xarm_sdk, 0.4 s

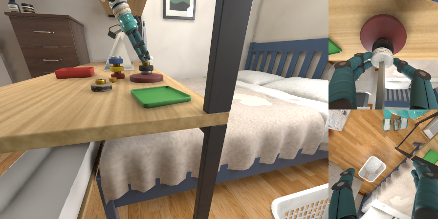R 335 -161 363, 0 0 -100, 0 100 0, 126, tips 0 -75 146, 12 74 147, -12 74 147. L 602 439 93, 28 -33 -90, 75 66 -1, 44, tips 0 29 144, 12 -32 146, -12 -32 146. Base. Head 34 23. Camera 168 52 107, 76 52 -39, 56 -83 0
right.set_servo_cartesian([335.1, -161.3, 363.1, 180.0, 0.0, 180.0])
right.set_gripper_position(850)
right.move_thumb(0.0, -74.9, 145.6)
right.move_index(11.5, 73.6, 146.7)
right.move_middle(-11.5, 73.6, 146.7)
left.set_servo_cartesian([602.2, 438.9, 92.7, -179.6, 25.6, 131.8])
left.set_gripper_position(295)
left.move_thumb(0.0, 29.0, 144.5)
left.move_index(11.5, -31.8, 146.3)
left.move_middle(-11.5, -31.8, 146.4)
base.move(0.0, 0.0, 0.0)
head.move(34.0, 22.8)

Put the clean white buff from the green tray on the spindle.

right.set_servo_cartesian([335.1, -161.0, 363.2, 180.0, 0.0, 180.0])
left.set_servo_cartesian([602.2, 438.9, 92.5, -179.7, 25.6, 131.7])
left.set_gripper_position(282)
left.move_thumb(0.0, 30.2, 144.6)
left.move_index(11.5, -32.8, 146.3)
left.move_middle(-11.5, -32.8, 146.5)
head.move(33.9, 22.8)
